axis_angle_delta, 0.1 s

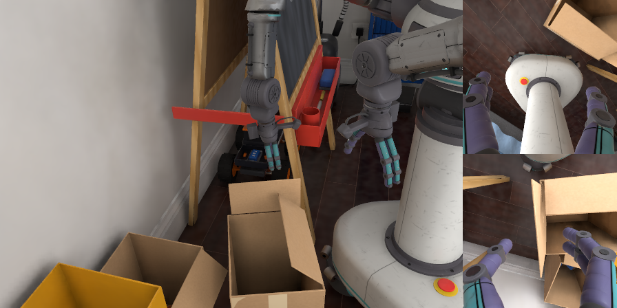R 284 -218 493, -14 1 -99, 42 91 -5, 47, tips 0 -32 97, 8 26 97, -8 26 97. L 266 43 629, 0 0 -100, 0 -100 0, 83, tips 0 50 96, 8 -49 97, -8 -49 97. Camera 670 429 1020, -33 -76 -56, -89 45 -8

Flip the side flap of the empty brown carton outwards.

right position: 3.2 2.8 -1.9; rotation: 0.00 0.24 -0.97 9.3; gripper: 3.1; thumb: 0.0 0.7 0.0; index: 0.0 -1.1 0.0; middle: 0.0 -1.1 0.0
left position: 0.0 -0.1 0.0; rotation: 0.79 0.53 -0.30 0.1
